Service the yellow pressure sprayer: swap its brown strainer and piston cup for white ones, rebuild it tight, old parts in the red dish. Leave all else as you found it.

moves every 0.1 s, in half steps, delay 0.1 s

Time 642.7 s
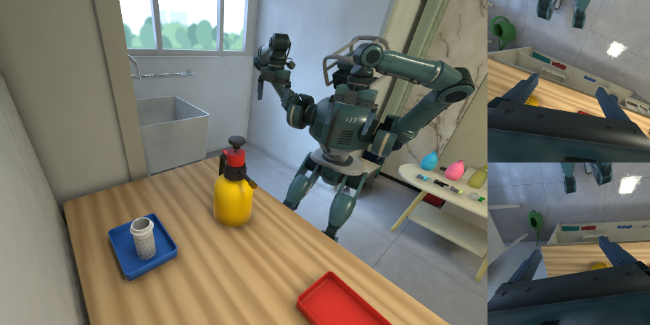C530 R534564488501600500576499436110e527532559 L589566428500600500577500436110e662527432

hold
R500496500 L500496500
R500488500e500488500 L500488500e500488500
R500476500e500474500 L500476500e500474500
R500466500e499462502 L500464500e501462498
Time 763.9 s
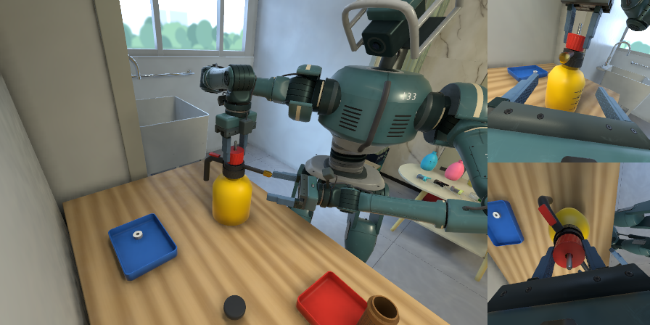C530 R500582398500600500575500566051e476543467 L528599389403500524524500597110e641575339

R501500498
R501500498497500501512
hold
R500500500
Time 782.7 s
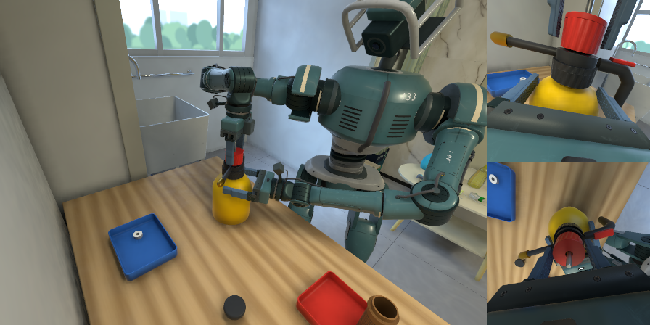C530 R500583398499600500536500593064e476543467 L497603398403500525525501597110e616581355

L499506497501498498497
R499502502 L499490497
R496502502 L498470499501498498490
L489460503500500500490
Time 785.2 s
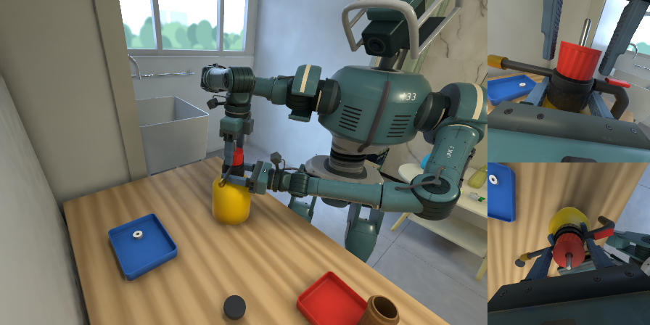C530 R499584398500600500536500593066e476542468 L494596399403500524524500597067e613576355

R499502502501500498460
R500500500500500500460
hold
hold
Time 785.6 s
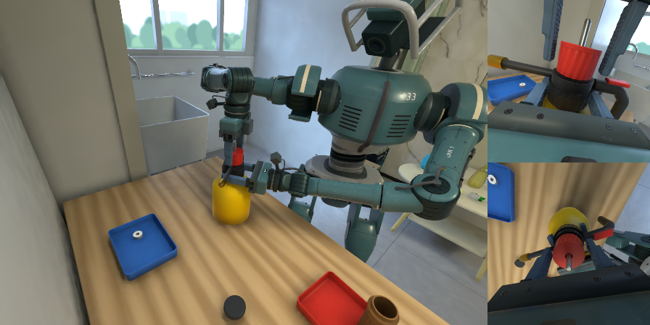C530 R499584398500600500536500593066e476542468 L494596399403500524524500597067e613576355

hold
R500500500500500500460
R500500500500500500490
R500500500500500500490
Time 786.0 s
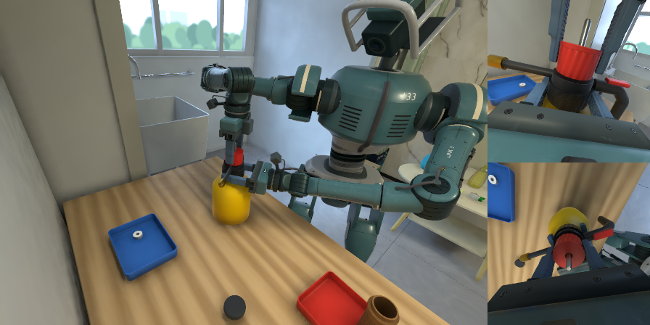C530 R499584398500600500536500593050e476542468 L494596399403500524524500597067e613576355

R500500500500500500490
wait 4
R500498500500484500500
R500494500500462500500
R502494501500428500500
R500494500499398502500
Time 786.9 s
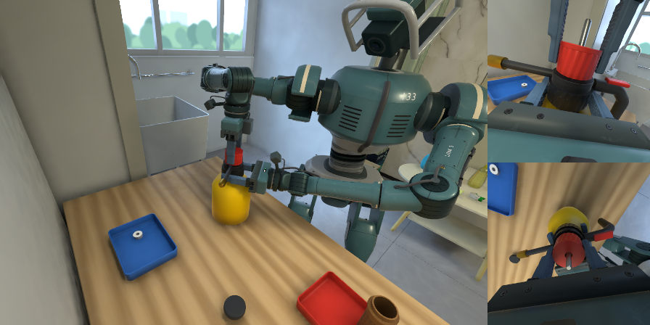C530 R499584398500600500521500598050e476542468 L494596399402500522522501598067e612575355

R500494500499386502500
R500494500499388502500
R500496500499390502500
R500496500499390502500
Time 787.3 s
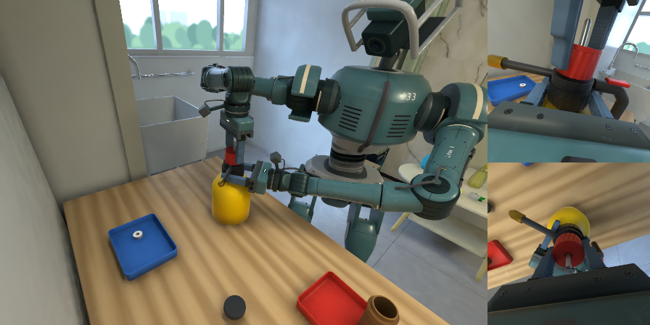C530 R499583399500600500443500582050e476542468 L494595399403500524524501597067e613576355

R498494499499388502500
R498494499499388502500
R500496500499390502500
R500496500499390502500
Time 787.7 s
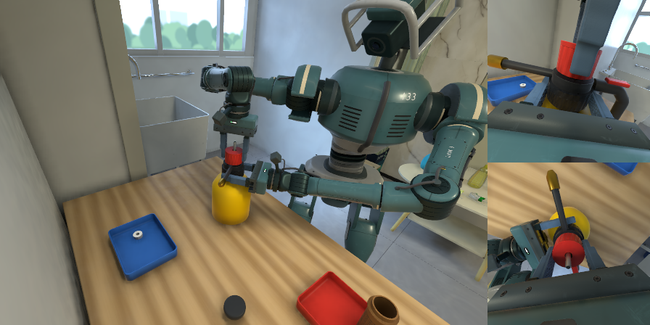C530 R499583399500600500401500514050e476542468 L494595399403500524524501597067e613576355

R500496500500390500500
R501494498500388500500
R501494498500388500500
R500496500498390499500
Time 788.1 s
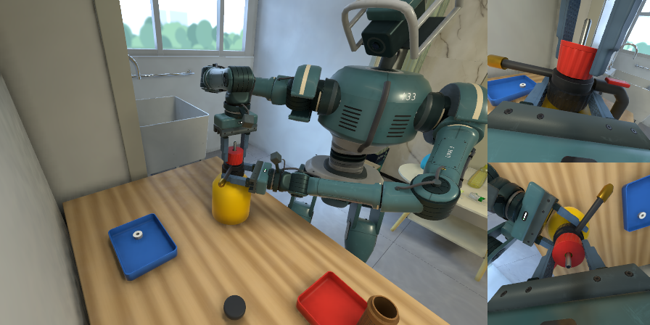C530 R499583398500600501422500438050e476543468 L494595399403500524524500597067e613576355

R500496500498390499500
R500494500500390500500
R501494498500388500500
R501496498500388500500
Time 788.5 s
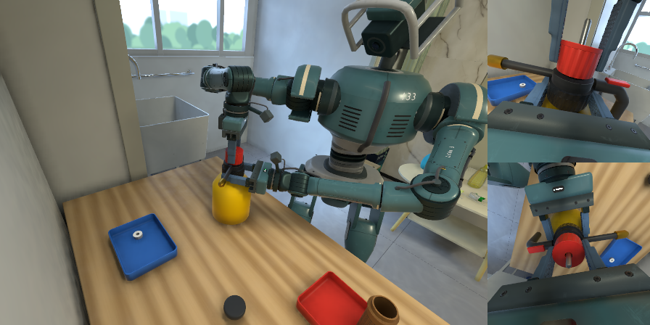C530 R499583398500600501491501400050e476542468 L494595399403500524524500597067e613576355

R502496501498390499500
R502494501500390500500
R502494501500390500500
R500496500500388500500
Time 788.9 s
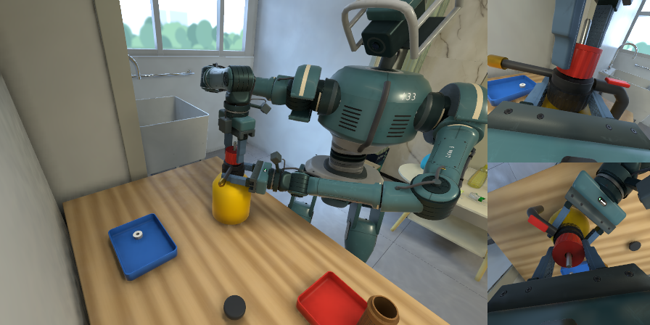C530 R499583398500600500567500426050e476542468 L494595399403500524524500597067e613576355

R500496500500388500500
R500496500500394500500
R500498500500418500500
R500500500500448500512
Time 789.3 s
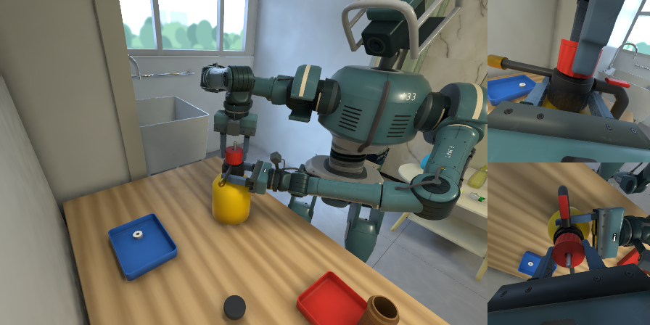C530 R499583398500600500600500494050e476542468 L494596399403500524524500597067e613576355

R500500500500474500500
hold
hold
R500502500500504500500
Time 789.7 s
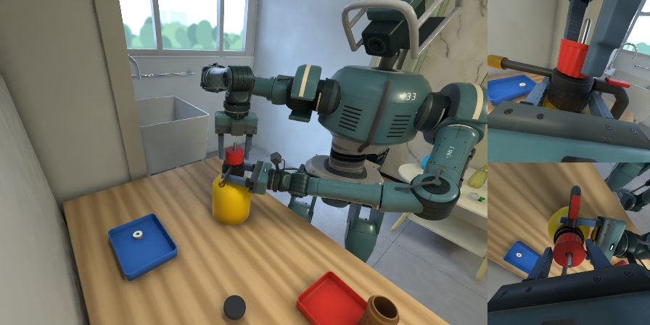C530 R499583398500600500599500511062e476542468 L494596399403500524524500597067e613576355

R500500500500516500500
R501500503500536500500
R502500501500568500500
R500500500500596500500
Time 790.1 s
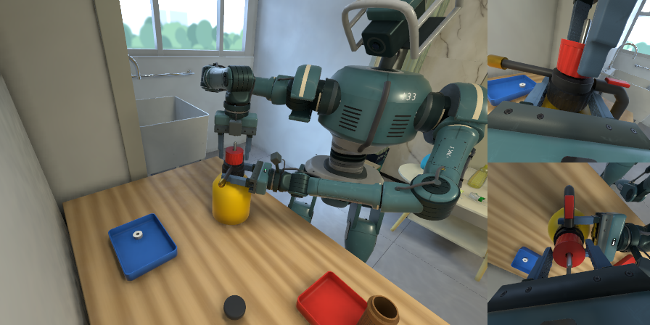C530 R499583399500600500600500492062e476542468 L494596399403500524524500597067e613576355

R500500500500610500500
R500500500500614500500
R500500500500614500500
R500500500498614499500
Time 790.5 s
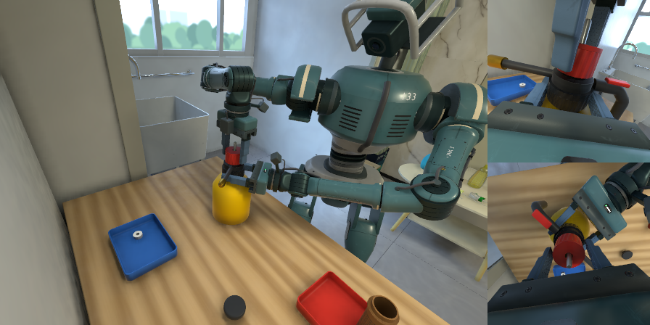C530 R499583398500600500563500423062e476542468 L494596399403500524524500597067e613576355

R500500500498614499500
R500500500501612498500
R500500500501612498500
R500500500500614500500
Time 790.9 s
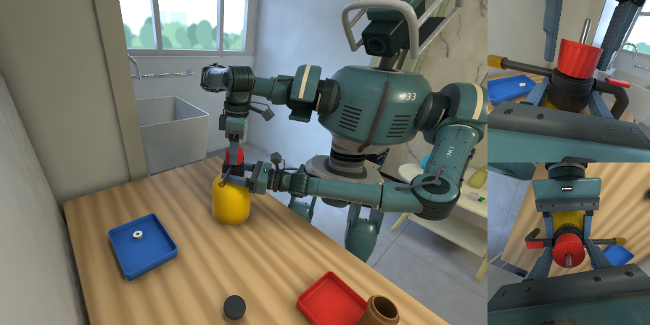C530 R499583398500600500485501401062e476542468 L494596399403500524524500597067e613576355

R500500500500614500500
R500500500498614499500
R500500500498612499500
R500500500500612500500
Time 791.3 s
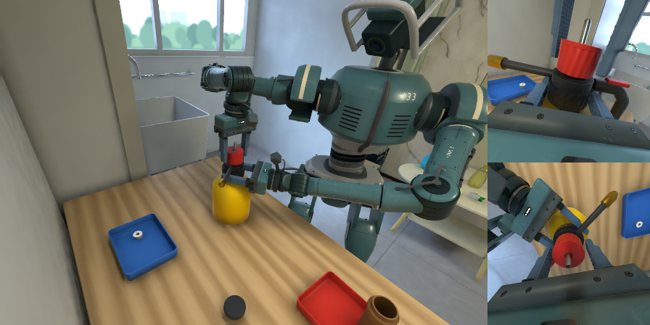C530 R499583398500600500416500445062e476542468 L494596399403500524524500597067e613576355

R500500500500614500500
R500500500500614500500
R500500500500612500500
R500500500500612500500
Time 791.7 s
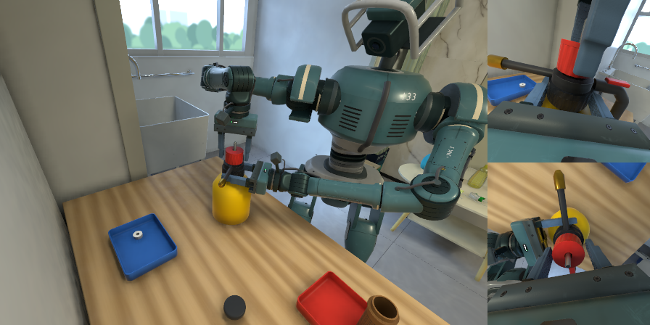C530 R499583398500600500403500525062e476542468 L494596399403500524524500597067e613576355

R500500500500614500500
R500500500498614499500
R500500500498614499500
R500500500501614498500
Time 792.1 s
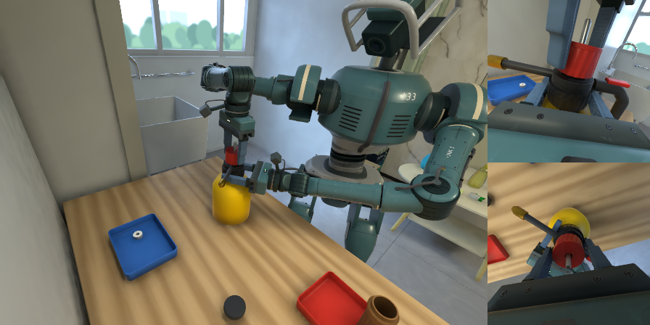C530 R499583398500600500454500589062e476542468 L494596399403500524524500597067e613576355

R500500500501612498500
R500500500500612500500
R500500500500614500500
R500500500500608500500
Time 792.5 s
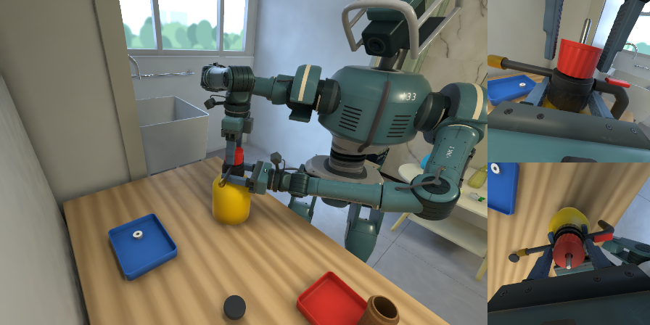C530 R499583398500600500535500594062e476542468 L494596399403500524524500597067e613576355

R500500500500584500500
R500500500500554500500
R500500500500526500500
hold
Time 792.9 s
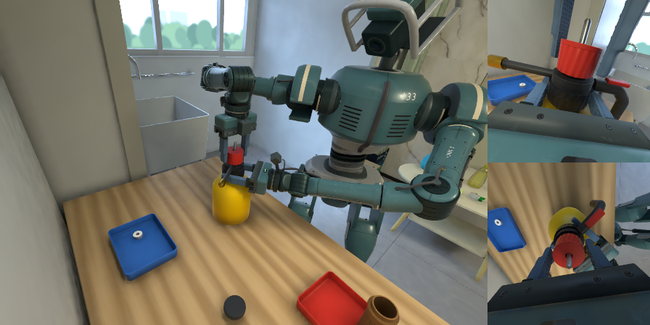C530 R499583398500600500578500562062e476542468 L494596399403500524524500597067e613576355

hold
R500500500500500500460
R500500500500500500460
R500500500500500500460
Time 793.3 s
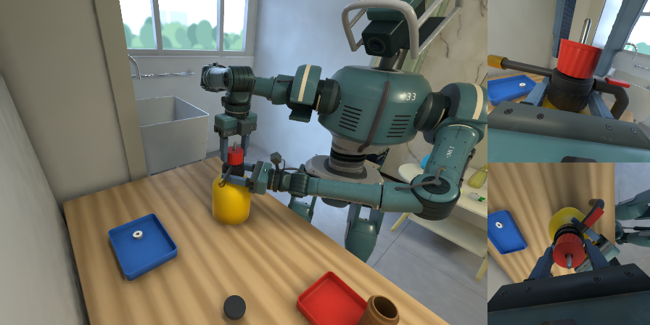C530 R499583398500600500579500561054e476542468 L494596399403500524524500597067e613576355

R500500500500500500460
R500500500500500500490
R500500500500500500490
R500500500500500500490
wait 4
R500496500500484500500
R500494500500462500500
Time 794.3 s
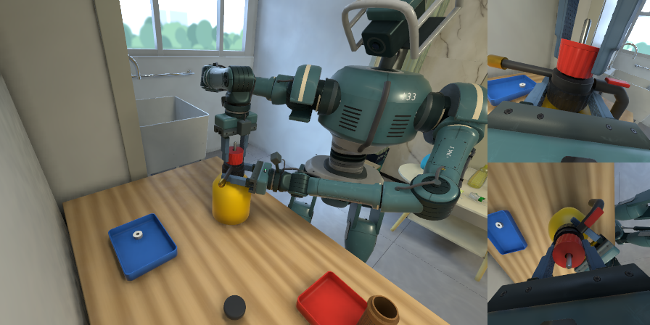C530 R499583399500600500578500562051e476542468 L494596399403500524524500597067e613576355

R500494500500430500500
R500494500500402500500
R500494500500390500500
R500496500500388500500
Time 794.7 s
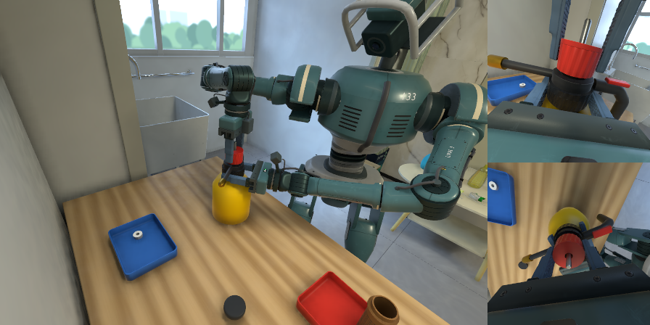C530 R499583398500600500532500595051e476542468 L494595399403500524524500597067e613576355

R500496500500386500500
R500496500500386500500
R500494500500386500500
R500494500499386502500
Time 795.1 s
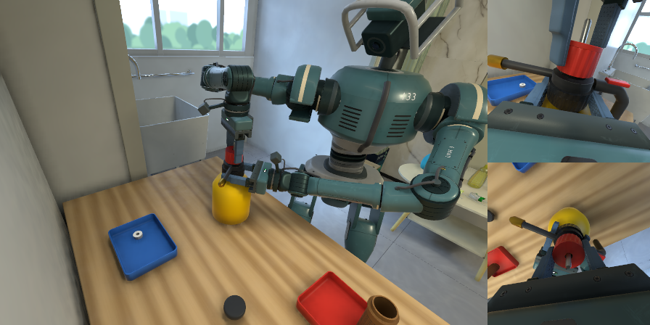C530 R499583398500600500451500587051e476542468 L494596399403500524524500597067e613576355

R500496500499388502500
R500496500499388502500
R500494500501386503500
R500494500501386503500
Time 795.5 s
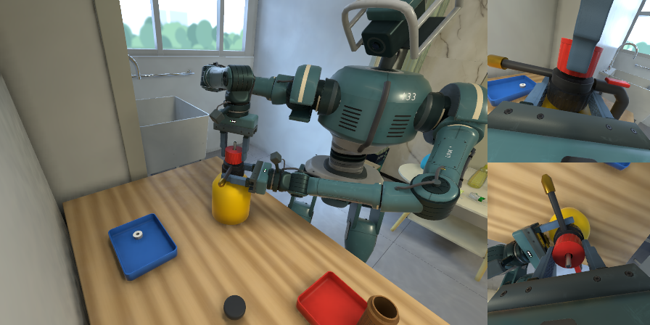C530 R499583398500600500403500523051e476542468 L494596399403500524524501597067e613576355

R500496500499386502500
R500496500500386500500
R500494500499388502500
R500496500499386502500
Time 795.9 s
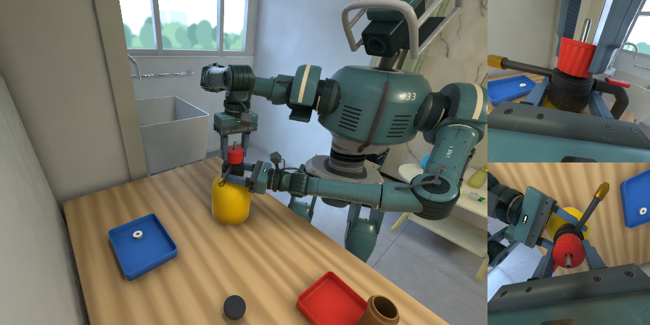C530 R499583398500600500418500443051e476542468 L494595399403500524524501597067e613576355

R500496500499386502500
R500494500499388502500
R500494500499386502500
R500494500500386500500
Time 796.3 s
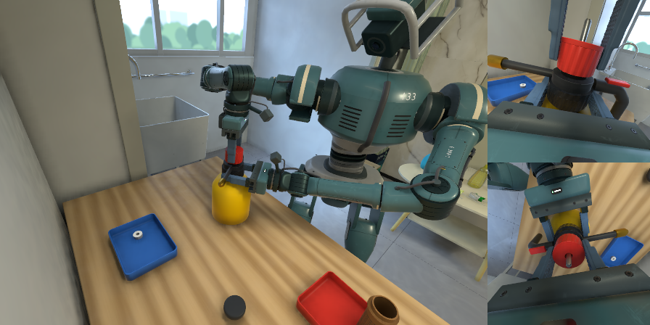C530 R499582398500600500488500401051e476542468 L494596399403500524524501597067e613576355

R500494500500388500500
R500494500499386502500
R500496500499386502500
R500496500500386500500
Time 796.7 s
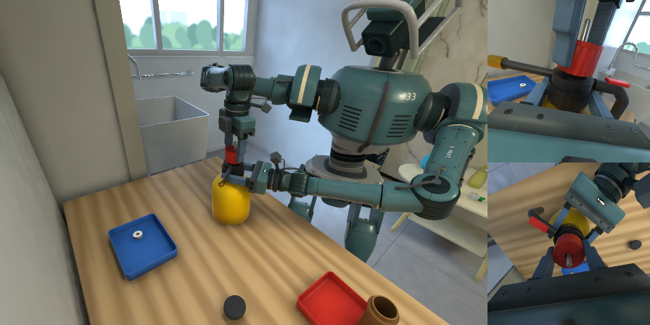C530 R499582398500600500566501424051e476542468 L494595399403500524524501597067e613576355

R500494500500386500500
R500496500500392500500
R500498500500416500500
R500500500500446500511
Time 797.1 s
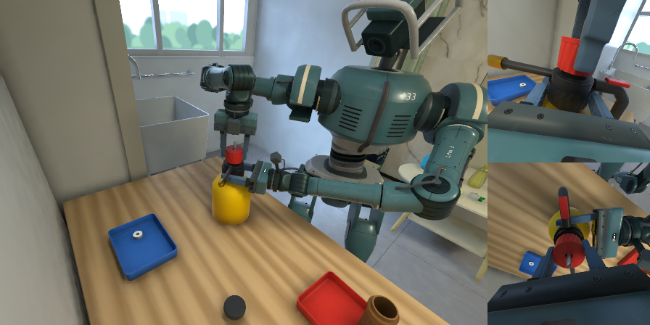C530 R499582398500600501600500494051e476542468 L494596399403500524524500597067e613576355

R500500500498474499500
hold
hold
R502502501500502500500
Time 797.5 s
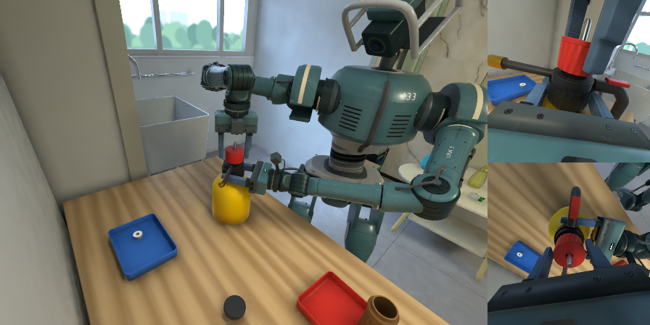C530 R499582398500600500599500511062e476541468 L494596399403500524524500597067e613576355

R500500500500516500500
R500500500500536500500
R500500500500570500500
R500500500500598500500
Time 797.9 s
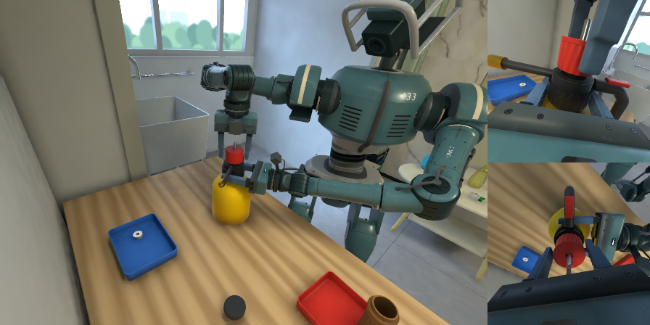C530 R499582398500600500600500492062e476541468 L494596399403500524524500597067e613576355

R500500500501610498500
R500500500501612498500
R500500500500614500500
R500500500500614500500
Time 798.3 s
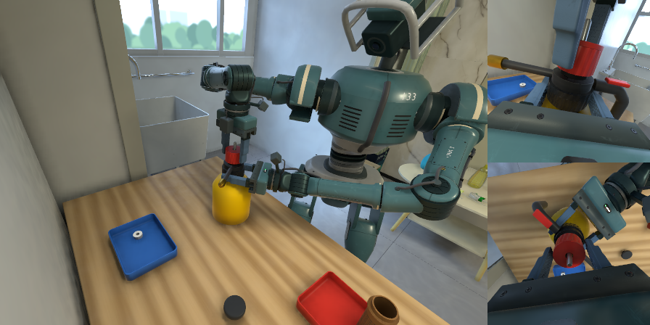C530 R499582398500600500563500423062e476542468 L494596399403500524524500597067e613576355

R500500500498612499500
R500500500498614499500
R500500500500614500500
R500500500500612500500
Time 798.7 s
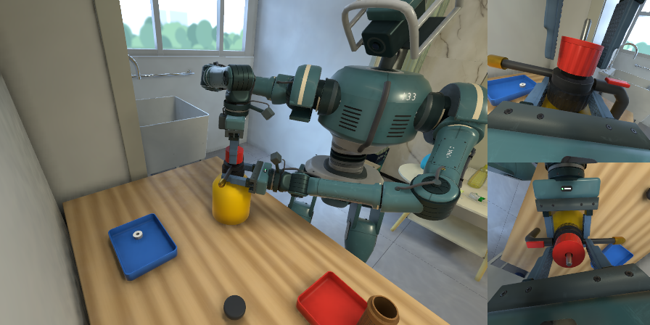C530 R499582398500600500485500401062e476541468 L494596399403500524524500597067e613576355

R500500500500614500500
R500500500498614499500
R500500500498612499500
R500500500500612500500
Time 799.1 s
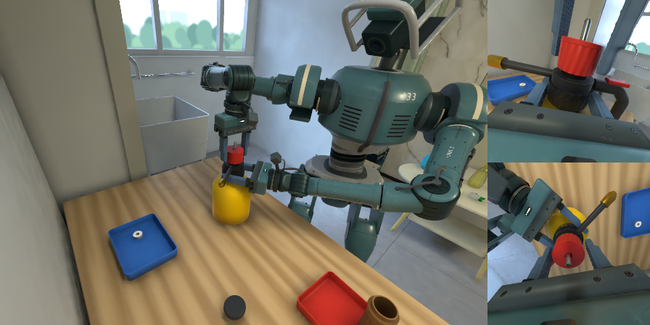C530 R499582398500600500416500445062e476541468 L494596399403500524524500597067e613576355

R500500500501614498500
R500500500499614497500
R500500500500614500500
R502500501500614500500
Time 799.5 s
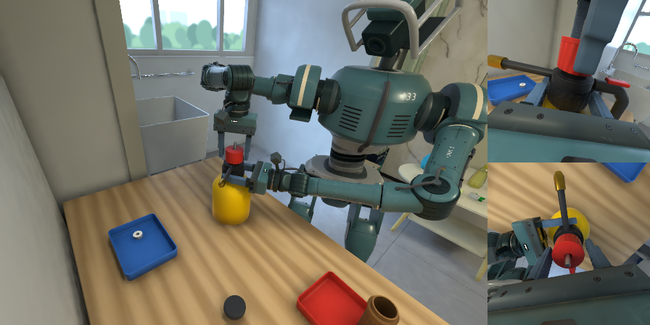C530 R499582398500600500403500525062e476541468 L494596399403500524524500597067e613576355

R500500500500612500500
R500498500500612500500
R500500500500614500500
R500500500500614500500
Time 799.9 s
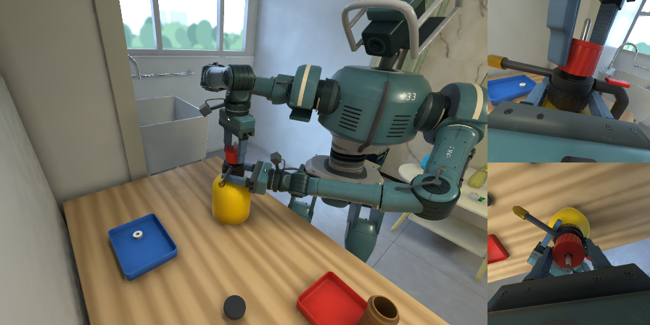C530 R499582398500600500454500589062e476542468 L494596399403500524524500597067e613576355

R500500500500612500500
R500500500498612499500
R500500500498614499500
R500500500501610498500
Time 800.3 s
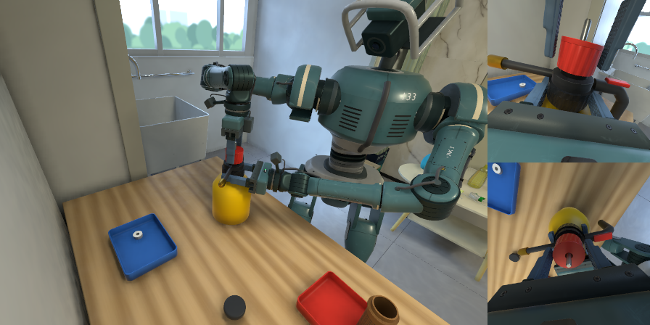C530 R499582398500600500535500594062e476541468 L494596399403500524524500597067e613576355

R500500500501584498500
R500500500500554500500
R500500500500526500500
R500500500
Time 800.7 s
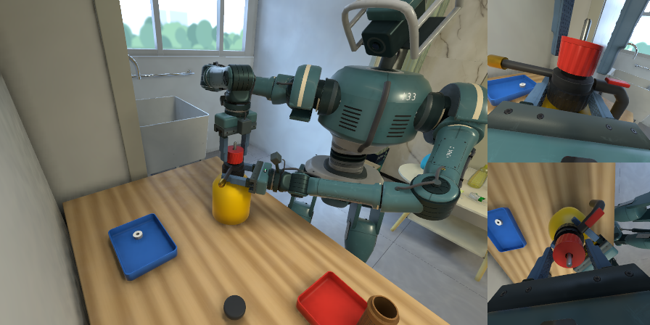C530 R499582398500600500578500562062e476541468 L494596399403500524524500597067e613576355

hold
R500500500500500500460
R500500500500500500460
R500500500500498500460
R500500500500498500460
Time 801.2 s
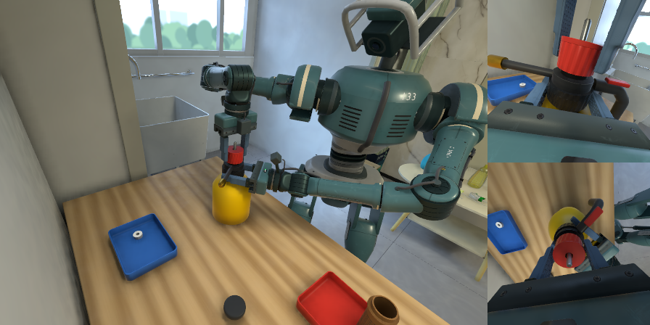C530 R499582398500600500579500561052e476542468 L494596399403500524524500597067e613576355

R500500500500500500490
R500500500500500500490
R500500500500500500490
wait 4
R500496500500484500500
R500494500499462502500
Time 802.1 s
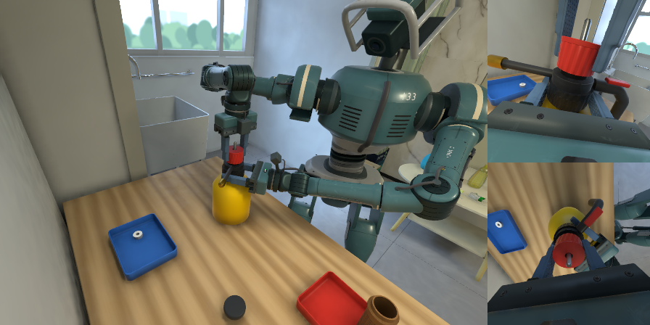C530 R499582398500600500579500562050e476541468 L494596399403500524524500597067e613576355

R500494500499430502500
R500494500500404500500
R500494500500390500500
R500496500499386502500
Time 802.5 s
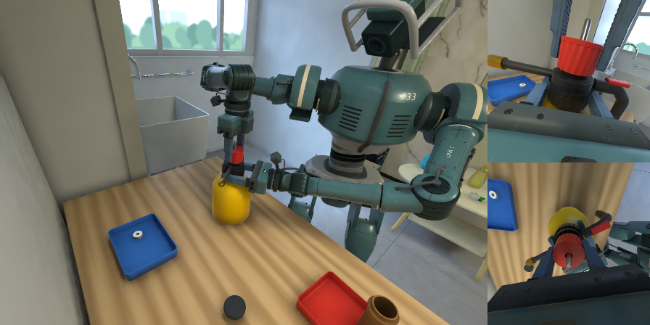C530 R499582398500600500542500591050e476542468 L494595399403500524524500597067e613576355

R500496500499386502500
R500496500500388500500
R500494500500388500500
R500494500499386502500
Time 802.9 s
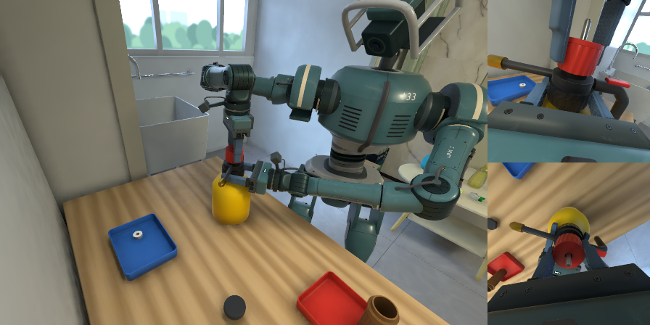C530 R499582398500600500461500592050e476542468 L494596399403500524524500597067e613576355

R500496500499386502500
R500496500499386502500
R500496500500386500500
R500494500500386500500
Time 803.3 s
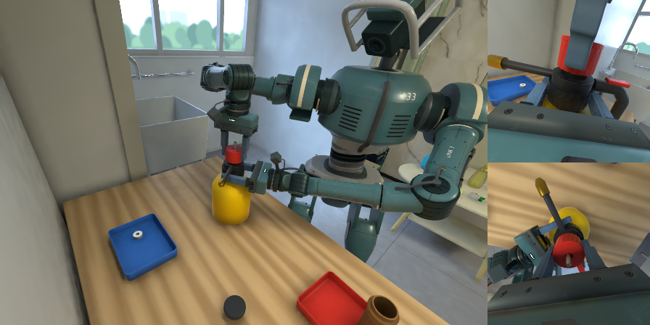C530 R499582398500600500405500532050e476542468 L494596399403500524524501597067e613576355

R500494500499386502500
R500494500499386502500
R500496500500388500500
R500496500500388500500
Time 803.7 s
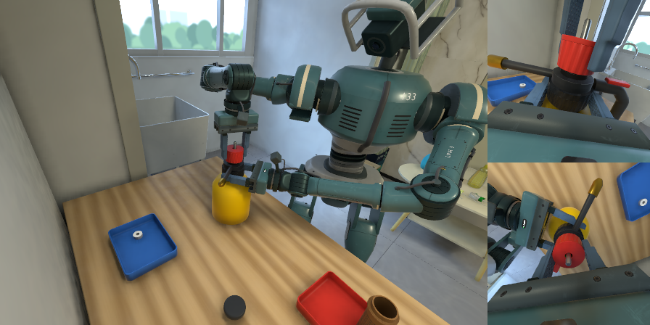C530 R499582398500600500413500451050e476542468 L494595399403500524524501597067e613576355

R500494500500386500500
R500494500500386500500
R500494500500386500500
R500496500500386500500
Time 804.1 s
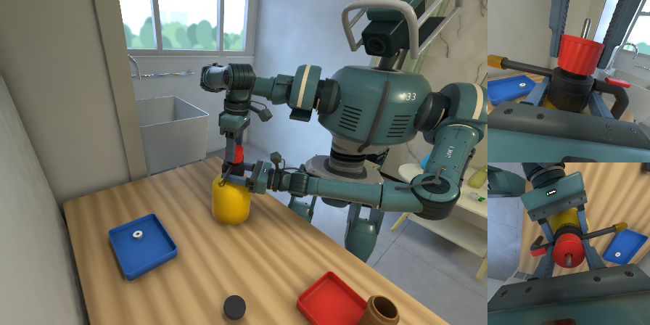C530 R499582398500600501478501403050e476542467 L494595399403500524524500597067e613576355

R500496500500388500500
R500494500500388500500
R500494500500386500500
R500494500500386500500
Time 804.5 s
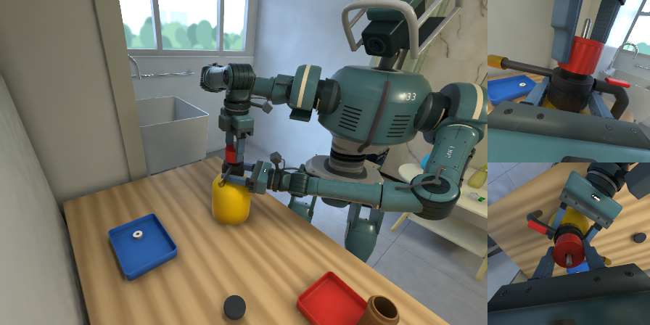C530 R499582398500600501557501418050e476542467 L494596399403500524524500597067e613576355

R500496500500386500500
R500496500500392500500
R500498500500416500500
R500500500500446500512
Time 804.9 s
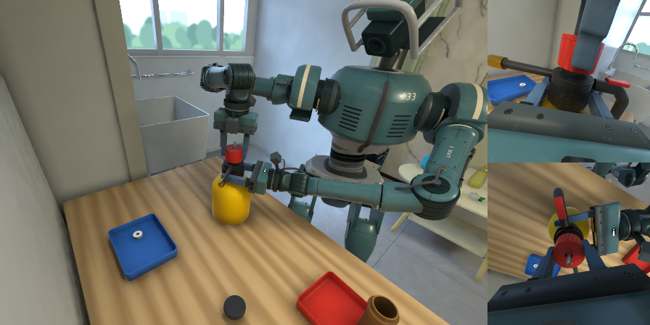C530 R499582398500600500599500486050e476542468 L494596399403500524524500597067e613576355

R500500500500474500500
hold
hold
R502502501500502500500
